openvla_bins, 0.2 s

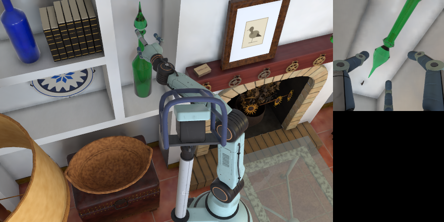R -103 -332 1545, -39 -70 60, -92 31 -23, 97, tips 0 -57 146, 49 28 147, -49 28 147. Camera 2007, 3 -56 -83

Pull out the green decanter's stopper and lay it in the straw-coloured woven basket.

120 109 142 128 128 128 176 128 128 128 128 128 128 128 128 128
